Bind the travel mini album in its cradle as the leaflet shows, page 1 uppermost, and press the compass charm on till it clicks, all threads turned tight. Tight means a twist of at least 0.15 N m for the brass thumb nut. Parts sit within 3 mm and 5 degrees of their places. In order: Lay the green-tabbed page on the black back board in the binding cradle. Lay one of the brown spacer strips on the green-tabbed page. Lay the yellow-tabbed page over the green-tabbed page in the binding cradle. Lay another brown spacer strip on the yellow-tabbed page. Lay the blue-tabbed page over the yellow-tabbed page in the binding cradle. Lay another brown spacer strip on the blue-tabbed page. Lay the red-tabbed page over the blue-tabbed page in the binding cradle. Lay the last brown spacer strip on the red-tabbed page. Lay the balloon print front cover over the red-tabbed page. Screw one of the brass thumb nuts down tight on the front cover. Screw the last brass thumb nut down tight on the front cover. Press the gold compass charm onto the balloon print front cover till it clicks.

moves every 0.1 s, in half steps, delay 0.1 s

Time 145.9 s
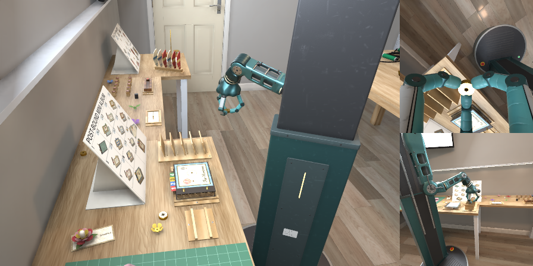C530 R530641527500600500552500415019t500481635i515509635m485509635e597592482

Ri491493493m509492493 B446494584
R502498499i491493493m509492493 B445494585
Ri491493493m509492493 B446494581
Ri491493494m509492493 B449494574
Ri491493494m509492493 B454495567
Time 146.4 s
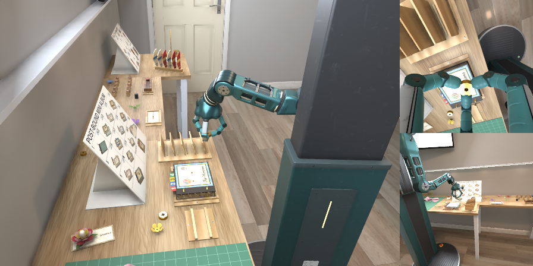C530 R509641477500600500575500433019t500481635i515509635m485509635e587592455

Ri491493494m509492493 B460496555
Ri491493493m509492493 B467496544
Ri491493493m509492493 B475497533
R500500504i491493493m509492493 B484497518
R500500506i491493493m509492493 B493498506
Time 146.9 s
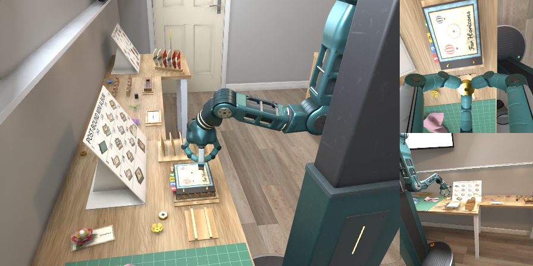C530 R505641440500600500587500450019t500481635i515509635m485509635e585592434

Ri491493494m509492493
Ri491493494m509492493
Ri491493494m509492493
Ri491493493m509492493
Ri491493493m509492493
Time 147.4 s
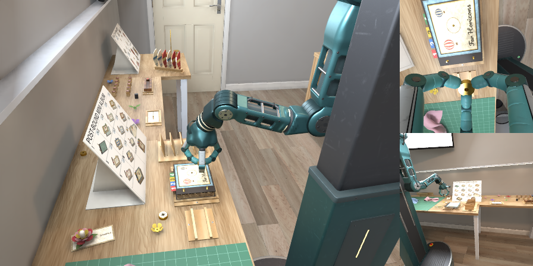C530 R505641439500600500587500450019t500481635i515509635m485509635e586592432

Ri491493493m509492493
Ri491493493m509492493
Ri491493494m509492493
Ri491493494m509492493
Ri491493494m509492493
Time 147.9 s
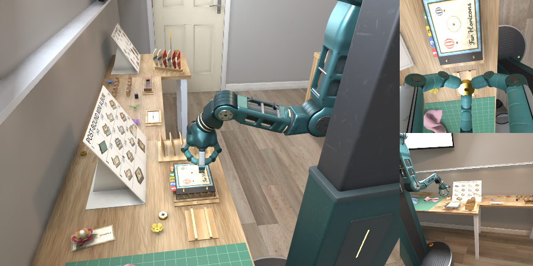C530 R505641438500600500587500451019t500481635i515509635m485509635e586592432

Ri491493493m509492493 B503500504
Ri491493493m509492493 B511500518
Ri491493493m509492493 B523501537
Ri491493493m509492493 B533502558
R496502506i491493494m509492493 B539503571
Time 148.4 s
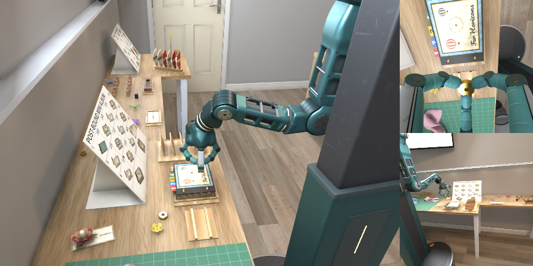C530 R503640439500600501589500454019t500481635i515509635m485509635e584592437

Ri491493494m509492493 B540503573
Ri491493494m509492493 B538503567
Ri491493493m509492493 B530503555
Ri491493493m509492493 B519502537
R505498497i491493493m509492493 B508502517
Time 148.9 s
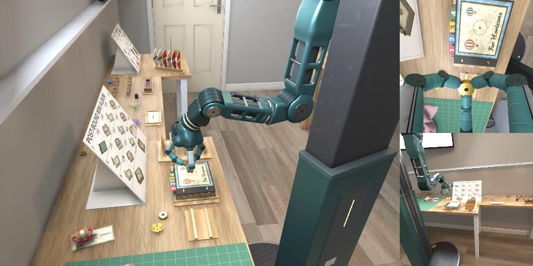C530 R493641438500600500597500474019t500481635i515509635m485509635e573592452

Ri491493494m509492493
R504498499i491493494m509491493
Ri491493494m509491493
Ri491493493m509491493
Ri491493493m509492493
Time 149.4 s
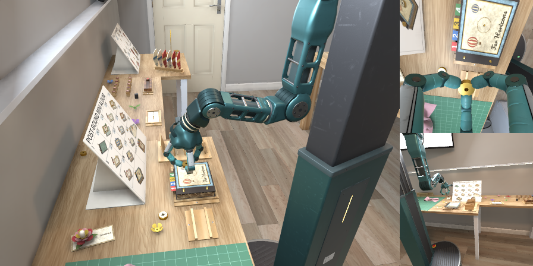C530 R493640436500600500597500477019t500481635i515509635m485509635e572592454

Ri491493493m509492493
Ri491493494m509492493
Ri491493494m509491493
Ri491493494m509491493
Ri491493493m509491493 B500500500
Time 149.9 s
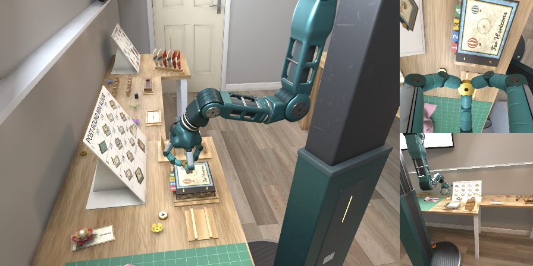C530 R493641437500600500597500477019t500481635i515509635m485509635e572592454

Ri491493493m509491493
Ri491493493m508491493e502490501
Ri491493494m508491493e502482501
Ri491493494m509491493e502480501
Ri491492494m509491493
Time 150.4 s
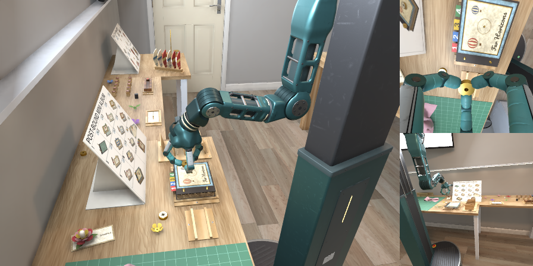C530 R493640437500600500597500477019t500481635i515509635m485509635e572590454

Ri491492493m509491493
Ri491492493m508491493
Ri491492493m508491493
Ri491492493m508491493
R500502500i491492493m508491493
R500532500500492500500i491492493m508491493
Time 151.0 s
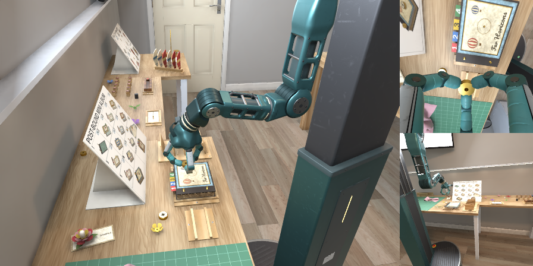C530 R493641437500600500597500477019t500481635i515509635m485509635e572589454

R498572499500482500500i491492493m508491493
R500594500500478500500i491492493m508491493
R499594498499476502500i491492493m508491493
R499564498499484502500i491492493m508491493
R500526500i491492493m508491493
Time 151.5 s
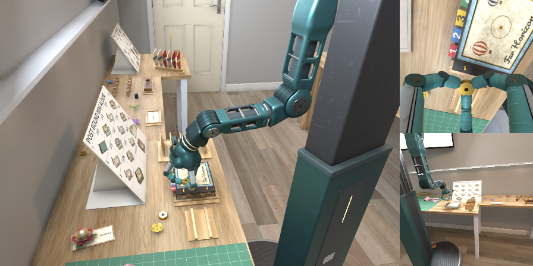C530 R492660437500600500600500493019t500481635i515509635m485509635e572589454

Ri491492493m508491493
R502500501i491492493m508491493
R500500500i491492493m508491493
R494510509500496500500i491492493m508491493
R487522519501494502500i491492493m508491493
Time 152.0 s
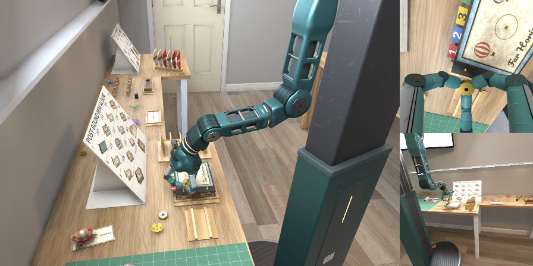C530 R492662437500600500600500494019t500481635i515509635m485509635e572589454

R489524518501496502500i491492493m508491493
R496518509i491492493m508491493
R498514501500498500500i491492493m508491493
R500514500i491492493m508491493
Ri491492493m508491493
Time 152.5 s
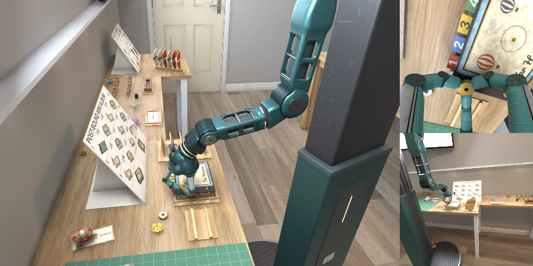C530 R490667440499600501600501498019t500481635i515509635m485509635e570589453

Ri491492493m508491493
Ri491492493m508491493
Ri491492493m508491493
Rt500505497i492493494m508492494
R502502501500504500500t500504498i494494495m506493495
R502502501499508498500t500503499i495494496m505493496
R502502501499532498500i496495497m504494497
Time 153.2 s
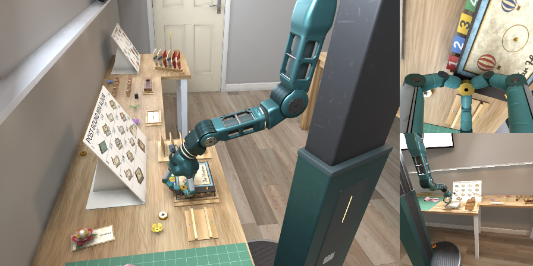C530 R490668440499600501600501496020t500481635i515509635m485509635e570589453

R502502501499560498500i496495497m504494497
R502502499500580500500i497495497m504494497
R501502498500594500500i497495497m504494497
R500502500502604501500i497495497m504494497
R500502500502606499500t500504498i496495497m504494496
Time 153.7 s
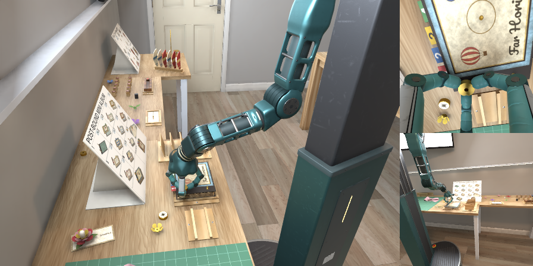C530 R491668440500600499577500437020t500481635i516509635m484509635e564588451

R500502500501608498500i496495497m504494496
R500502500500606500500i496495497m504494496
R498500499500606500500i495494497m505493496
R498500499501606498500t500504498i495494496m505493496
R498500499499608498500i495494496m505493496
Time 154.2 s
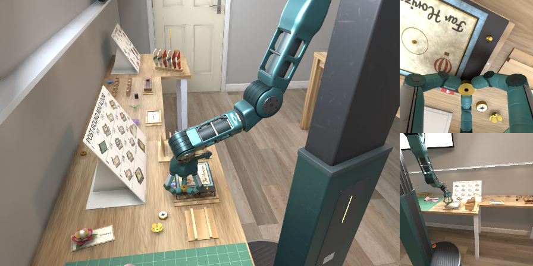C530 R491668440499600500491500400020t500481635i516509635m484509635e548584444

R498500499499608498500i495494496m505493496
R498500499500606500500i495494496m505493496
R498500499500606500500i495494497m505493496
R498500499498608499500i495494497m505493496
R498500501498608499500i495494497m506493496
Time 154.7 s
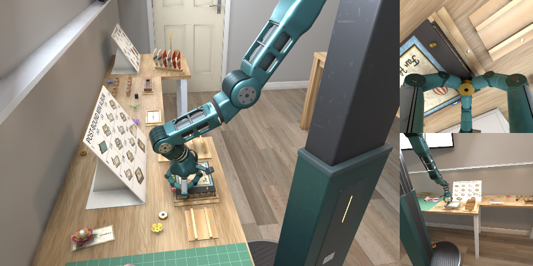C530 R491668440500600501412500452020t500481635i516509635m484509635e532577444

R498500501498606499500i495494496m505493496
R498500501500606500500i495494496m505493496
R498500501500606500500i495494496m505493496
R499500502499606502500i496495497m505493496
R499500502499606502500i496495497m505493496
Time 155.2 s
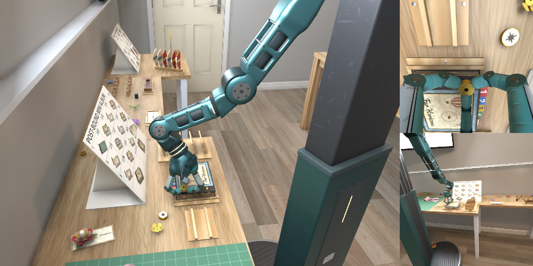C530 R490668440501600501411500546020t500481635i516509635m484509635e531577451

R499500502499606502500i496495497m504494496
R499502502499606502500i496495497m504494497
R499500502499608502500i496495497m504494497
R502500501499608502500i496495497m504494497
R502500501499608502500i496495497m504494496
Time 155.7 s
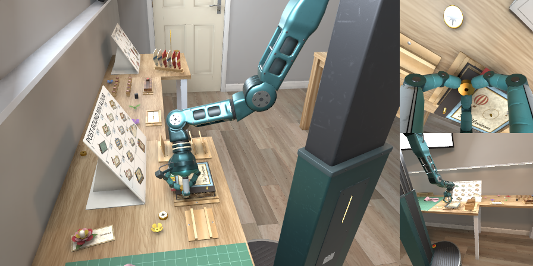C530 R490668440501600500489500599020t500481635i516509635m484509635e547585455

R502502501501606502500i496495497m504494496
R502502501501606502500i496495497m504494496
R502500501501604502500i496495497m504494496
R502500501501592502500i496495497m504494497
R501500502501582502500i496495497m504494497
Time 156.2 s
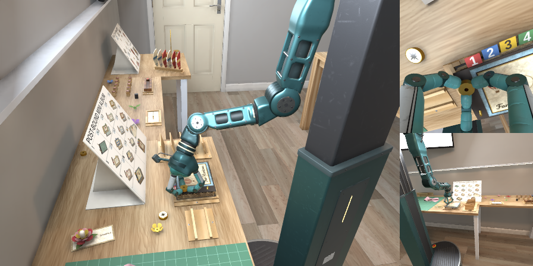C530 R491668440501600500575499566020t500481635i516509635m484509635e565589454

R499500502501562502500i496495497m504494496
R498500499501530502500i496495497m504493496
Ri496495497m504494496
Ri496495497m504494496
Ri496495497m504494496
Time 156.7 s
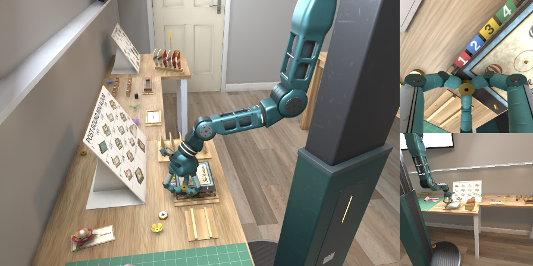C530 R491668440500600500593500536020t500481635i516509635m484509635e569589454

Rt500502499i498497498m502497498
R500498500t500499500i499500500m501500500
R500498500500496500500i501500500m499500500
R500498500500492500500t500498500i501501500m499501500
R500498500500474500500t500498500i502501500m498501500
R500500500501446498500t500497500i502501500m498501500
R500500500500424500500m498501500
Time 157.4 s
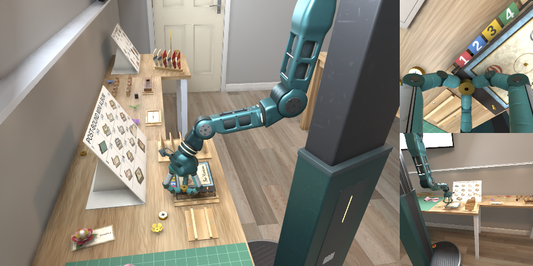C530 R491667440500600500590500545025t500479636i518510636m482510636e569589454

R498500501500410500500i502501500m498501500
R498500501500400500500
R498500501498394499500t500499501m498501501
R498500499498394499500
R498500501500394500500i501501501
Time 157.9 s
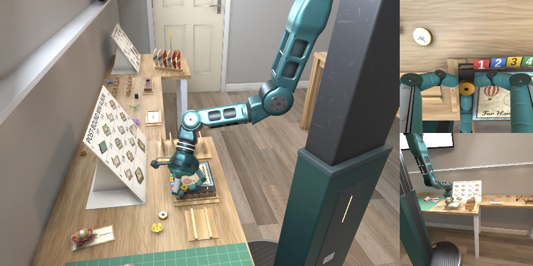C530 R491668440500600500528500596030t500476636i520512636m480512636e558588455

R499500502501394498500
R500500500501394498500
R500500500501394498500
R500500500502394499500
R498498499502394501500
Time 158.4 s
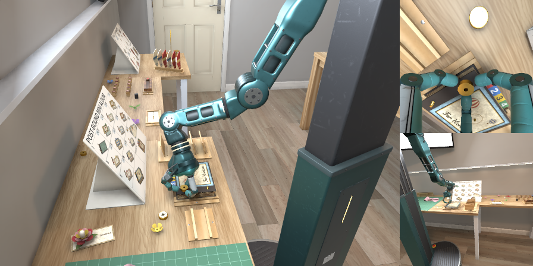C530 R490668440500600499436500577032t500476637i521512637m479512636e539582454

R498498499500394500500
R500498500501394498500
R501500498502394499500
R501500498502394501500
R501500498500394500500
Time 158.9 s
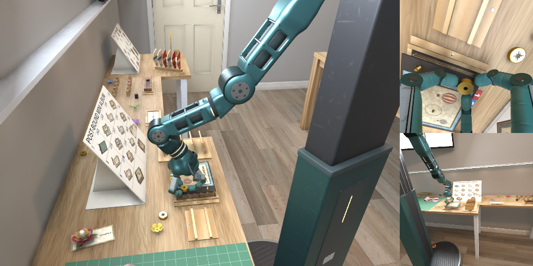C530 R490668440500600500400500491032t500476637i521512637m479512636e528575447

R502500499500394500500
R500500500500394500500
R502500501502394501500
R502500499502394501500
R502500499500394500500
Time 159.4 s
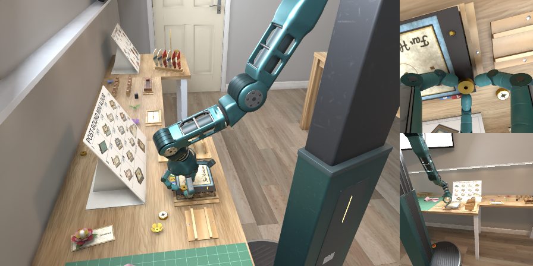C530 R490667440500600500452500412032t500476637i521512637m479512636e538580443

R502500501500394500500
R502500501499394502500
R502500501499394502500
R502500501499394502500
R502502501499394502500
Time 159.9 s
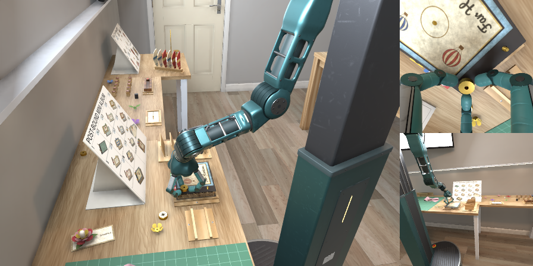C530 R490667439501600500545500411032t500476637i521512637m479512636e556587447

R502502501498396501500
R502500501498404499500
R500500500498414499500
R500500500499430502500
R499500502499462504500
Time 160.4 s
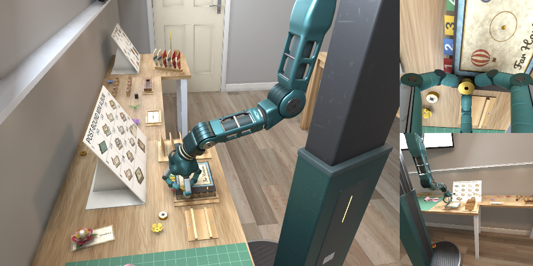C530 R491667439501600500598499481032t500476637i521512637m479512636e568589453

R499500502499488502500
hold
hold
Rt500504500i496498500m503498500
R502500501500502500500t500505500i495497500m504498500
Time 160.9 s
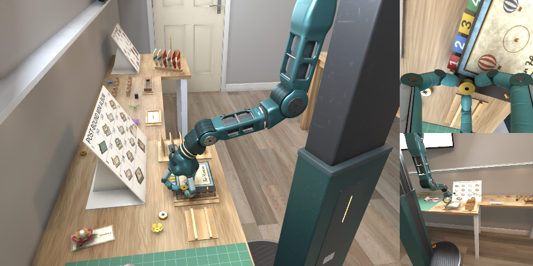C530 R491667440500600500600500498032t500476637i521512637m479512636e569589453

R502500501500506500500t500505500m504497500
R500500500500514500500t500501499i497498498m503498498
R500500500501540498500t500505497i492496495m508496495
R500500500500566500500t500508494i488493491m512493491
R498500499500584500500i490494493m511494493
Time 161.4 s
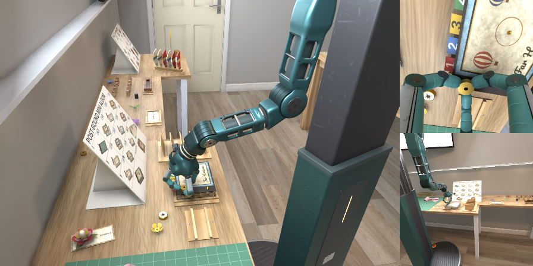C530 R491668440501600500597499477021t500481636i515509636m484509635e569589453

R498500499500596500500t500507496i492495494m509495494
R498498499500604500500t500505497i493496495m507496495
R498498499500606500500i494496496m506496496
R498498499500606500500t500504498i495497497
R498498499500608500500m505497497
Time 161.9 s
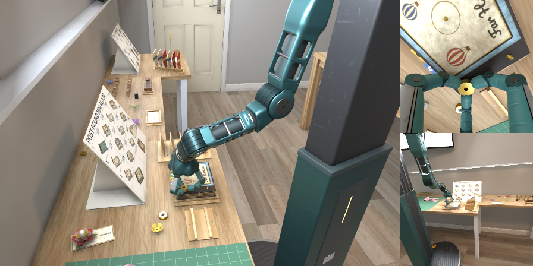C530 R491668440500600500543500410020t500481635i515509635m484509635e557587448

R498500499501608498500i495497497
R500500500501606498500t500503498i496497497m504497497
R500498500501606498500
R500500500498606499500i496497498m504497498
R498500499498606499500i496497498
